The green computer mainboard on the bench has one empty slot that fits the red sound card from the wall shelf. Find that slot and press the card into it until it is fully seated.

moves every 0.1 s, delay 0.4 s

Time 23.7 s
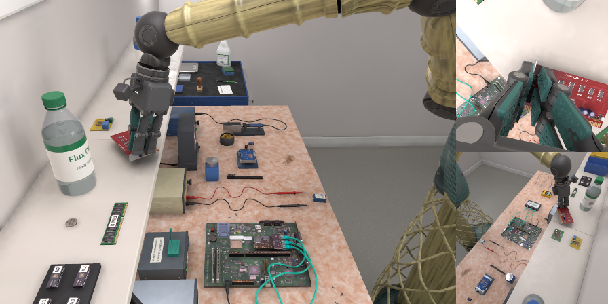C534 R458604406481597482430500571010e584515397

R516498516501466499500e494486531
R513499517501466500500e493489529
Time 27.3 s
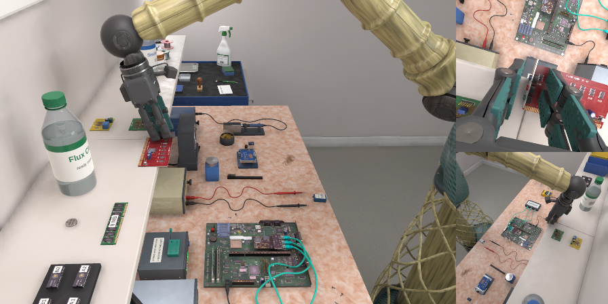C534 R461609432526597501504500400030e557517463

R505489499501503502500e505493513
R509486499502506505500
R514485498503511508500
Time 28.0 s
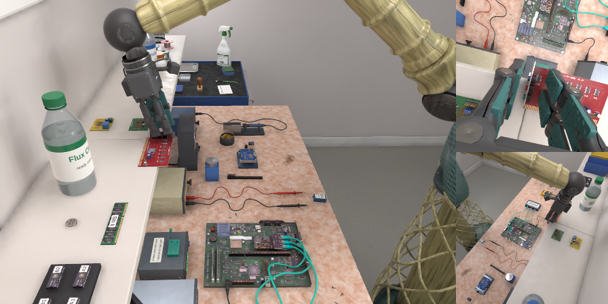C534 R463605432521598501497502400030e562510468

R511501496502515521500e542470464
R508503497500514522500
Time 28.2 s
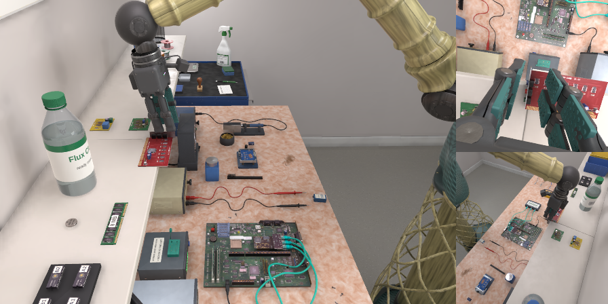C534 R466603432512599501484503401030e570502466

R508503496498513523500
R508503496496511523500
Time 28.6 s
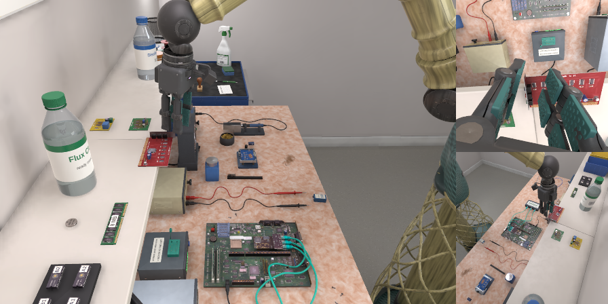C534 R472603429482598506460498408030e588489453

R504504495488507523500
R503505497486506523500
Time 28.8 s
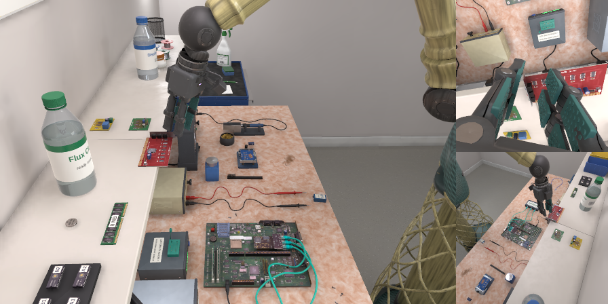C534 R473604429466594506453489413030e595485446

R503505497485505522500
R503504495483505521500
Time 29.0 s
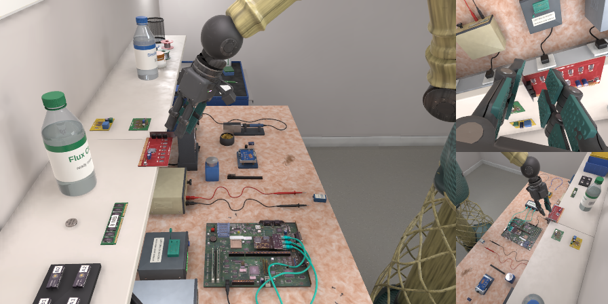C534 R475604427450586504450475417030e602483439

R502504494482506520500
R501506495481506518500
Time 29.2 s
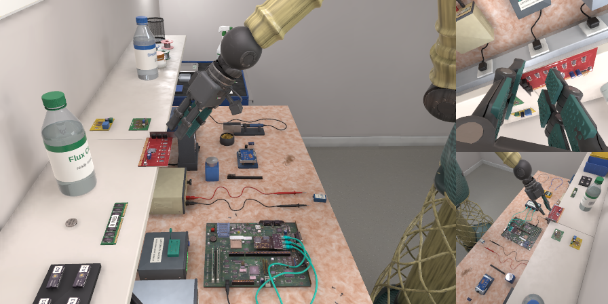C534 R476605426436577499452459423030e605483434

R501506495480506517500e478509506
R501507496479507516500e474511510
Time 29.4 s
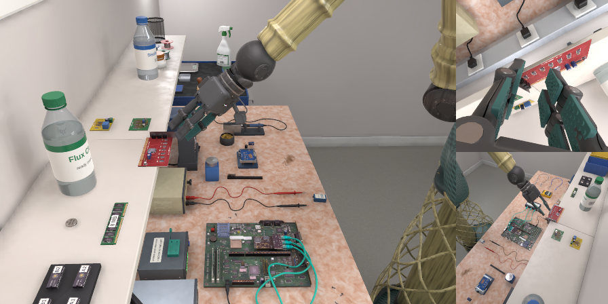C534 R476606426424565493457442431030e605483432

R501507497479507515500
R500507495479508515500
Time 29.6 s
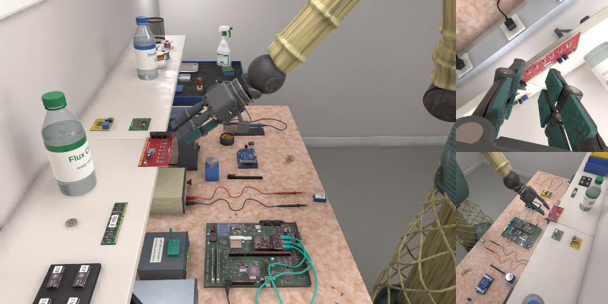C534 R477607425415552489463427442030e602485431

R500508495480509515500
R500509495483508514500e468522498
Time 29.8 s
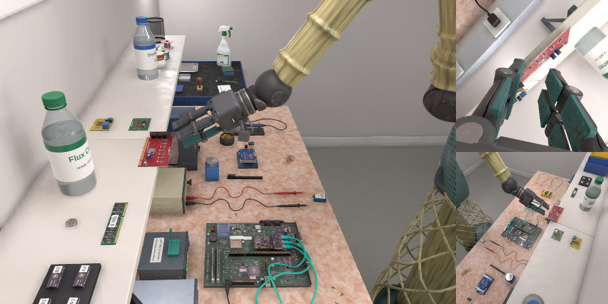C534 R477608424409539487471415456030e597487433

R500508496486507513500e471522498
R500505498490505510500
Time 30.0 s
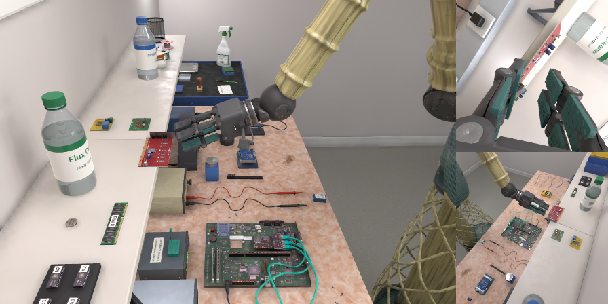C534 R477609423404526487478407471030e591491433

R500503498494504506500
R501501498498502503500
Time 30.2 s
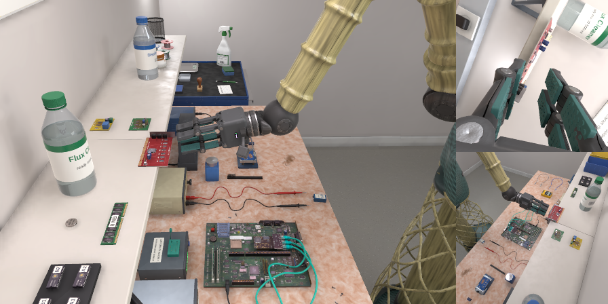C534 R478611422401514491487402486030e585495433

hold
hold
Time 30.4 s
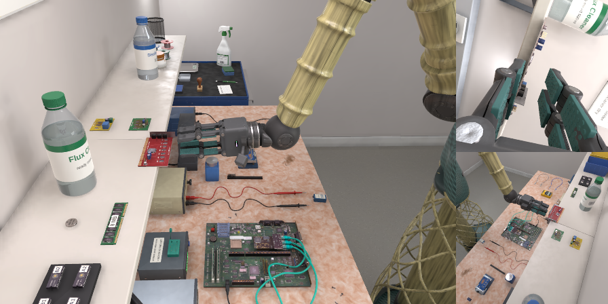C534 R478613422400504495496400496030e580499432

hold
hold
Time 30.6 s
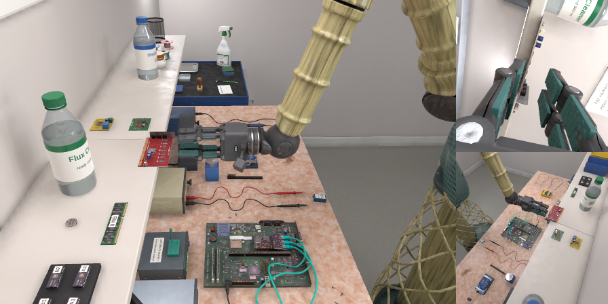C534 R478613422400501498499400500030e579501431

hold
R500500499
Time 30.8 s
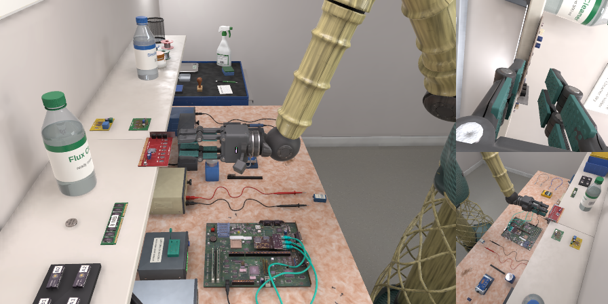C534 R478613421400500498500400500030e579501431

R499500498
hold
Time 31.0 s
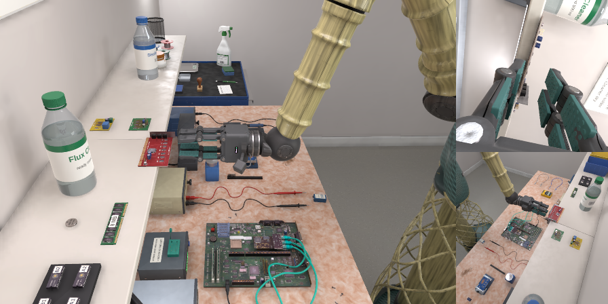C534 R478614422400500497500400500030e579501431

hold
hold
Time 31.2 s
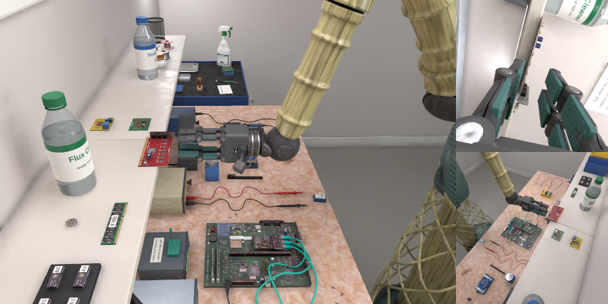C534 R478614421400500497500400500030e579501431

R498500499499500500494
R495501498
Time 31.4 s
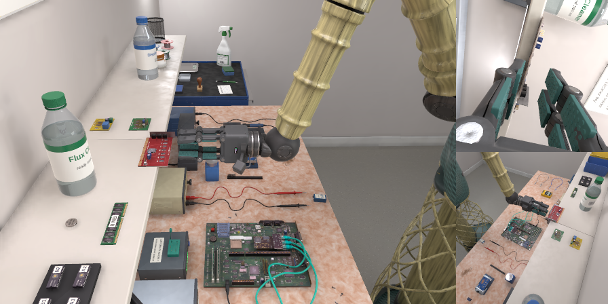C534 R477614421400500497500400500030e579501430

R490503497
R486503496
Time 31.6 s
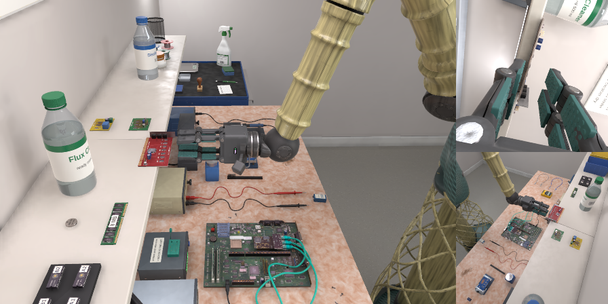C534 R477614421400500497500400500030e579501430

R486502497
R488501498e493505502
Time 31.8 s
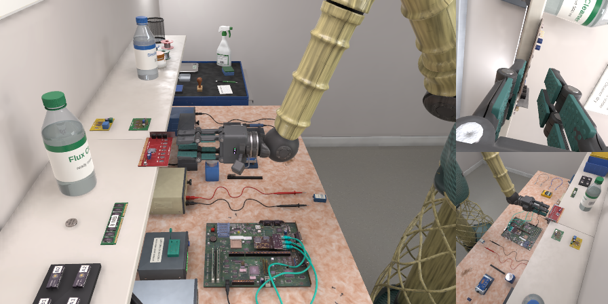C534 R476614421400500497500400500024e578502431

R489500499e494504503
R491500500e495504502
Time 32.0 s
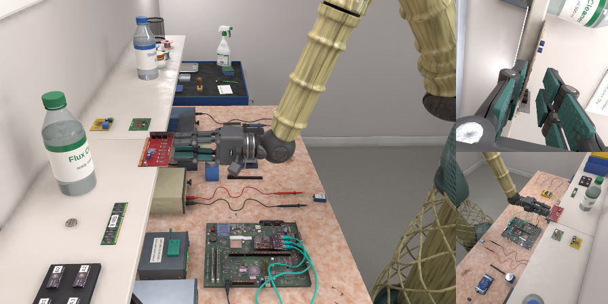C534 R473615420400500497500400500024e576503430

R494500500
R496499499
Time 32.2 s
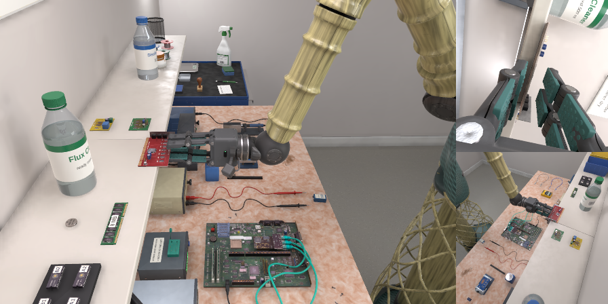C534 R470615419400500497500400500024e575504430

hold
hold
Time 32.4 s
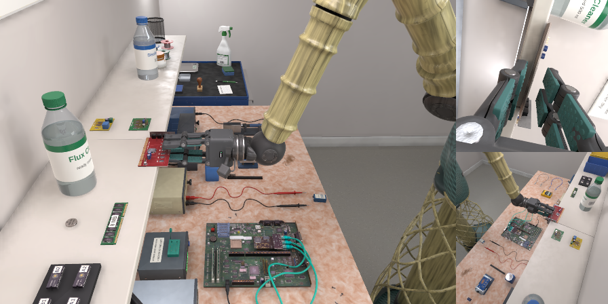C534 R468615420400500497500400500024e574505431

R499500500500500501500
R499500500500500501476
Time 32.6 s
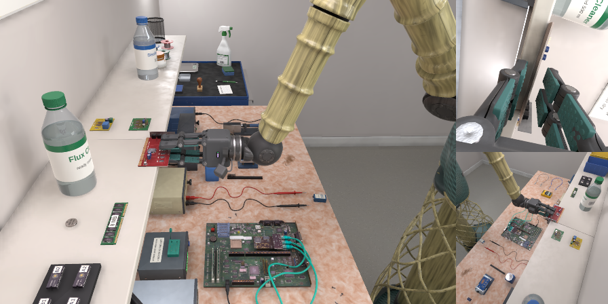C534 R467616419400501497499400500024e574505431

hold
hold
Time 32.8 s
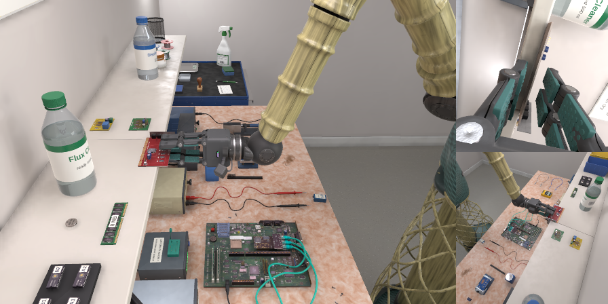C534 R467615419400501497499400500024e574505431

hold
hold
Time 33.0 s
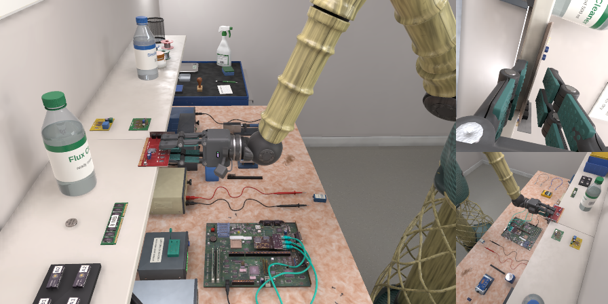C534 R467616419400500497500400500024e573505431

hold
hold
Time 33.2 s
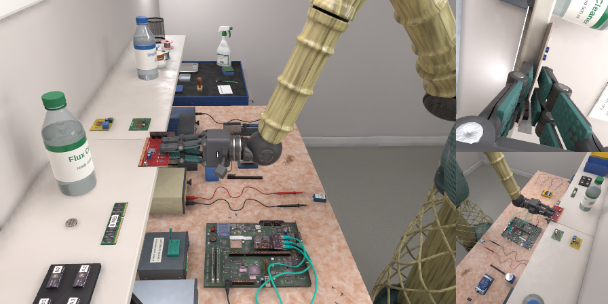C534 R467616419400500497500400500002e573505431

hold
hold
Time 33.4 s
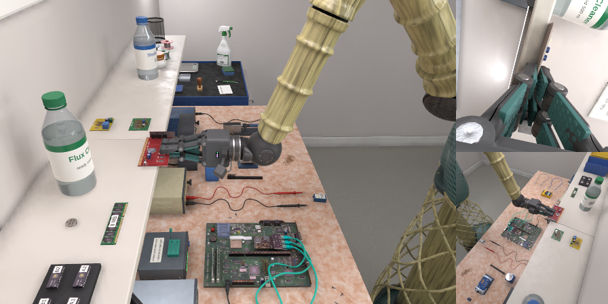C534 R467616419400500497500400500002e573505431

hold
R501498500
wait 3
R501498500
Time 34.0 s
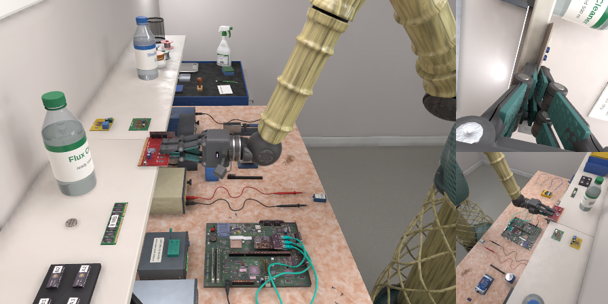C534 R467615419400500497500400500002e573505431

R503496500
R509494501499501499500
R516493501
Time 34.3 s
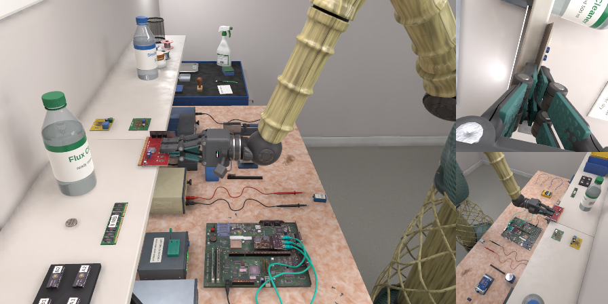C534 R467615420400500497500400500002e574505431

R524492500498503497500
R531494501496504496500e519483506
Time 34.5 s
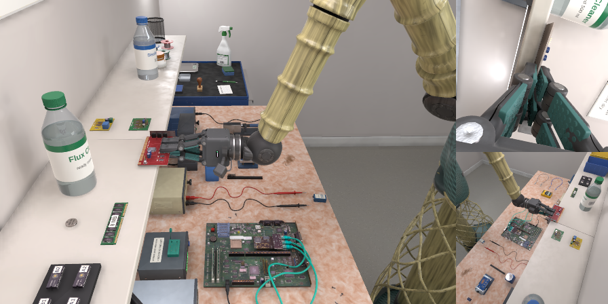C534 R467615420400500497500400500002e574505431

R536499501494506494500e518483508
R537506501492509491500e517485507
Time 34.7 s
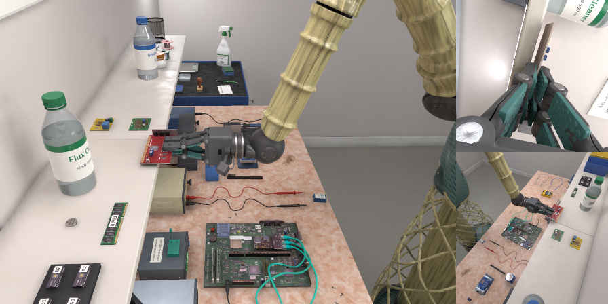C534 R470613420400501498499400501003e577502431

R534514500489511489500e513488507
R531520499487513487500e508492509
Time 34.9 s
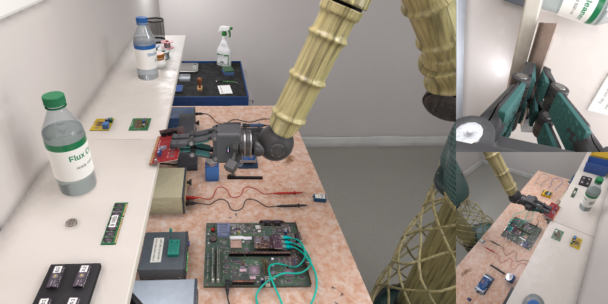C534 R477612420400504501496400504006e581499432

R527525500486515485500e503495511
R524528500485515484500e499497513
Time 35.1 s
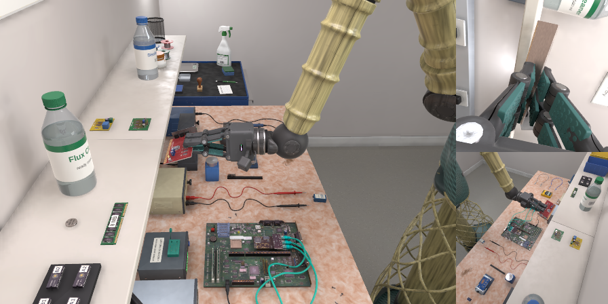C534 R485613420401511507490401510007e585495434

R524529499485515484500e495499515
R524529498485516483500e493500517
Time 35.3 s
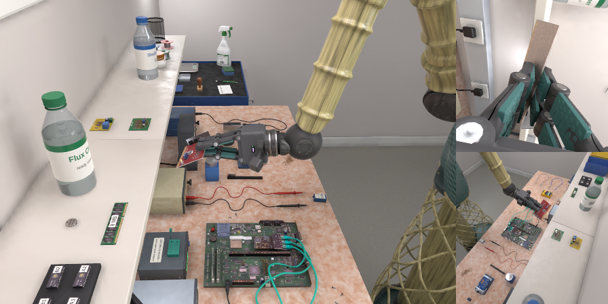C534 R492617420403521515483404521007e586493435

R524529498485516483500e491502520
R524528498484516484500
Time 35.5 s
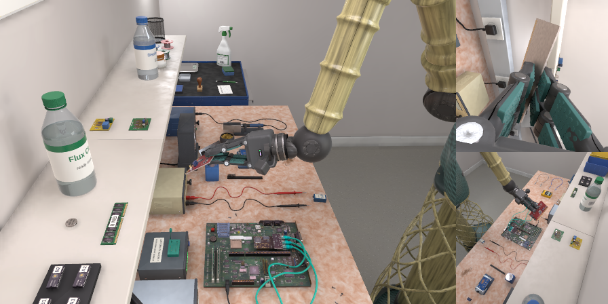C534 R497623420409534523475409534008e586493438

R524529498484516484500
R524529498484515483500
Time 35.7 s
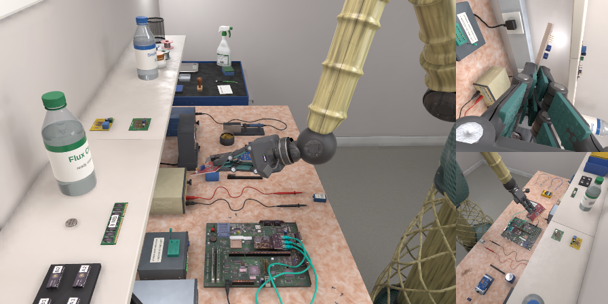C534 R503630420417547529470417547003e585493441

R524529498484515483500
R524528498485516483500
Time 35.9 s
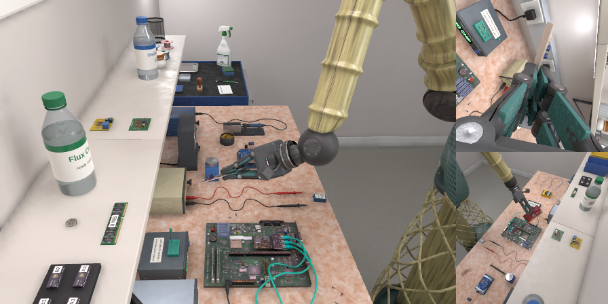C534 R508636420426560532467427560002e583494446

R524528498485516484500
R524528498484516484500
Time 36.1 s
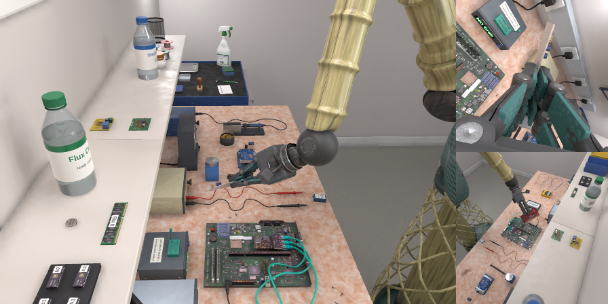C534 R513642419438572532467439572002e579495451

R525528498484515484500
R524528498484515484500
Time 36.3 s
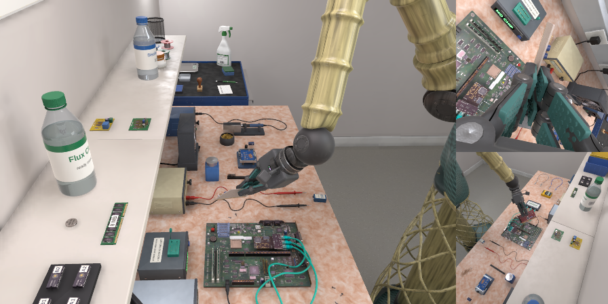C534 R519648419451582530469452582002e575498458

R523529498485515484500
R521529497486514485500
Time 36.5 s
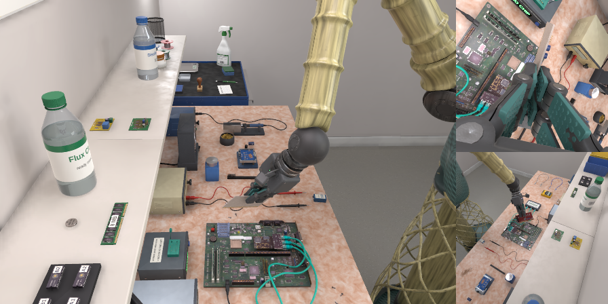C534 R524655419465590525475465590002e570502467

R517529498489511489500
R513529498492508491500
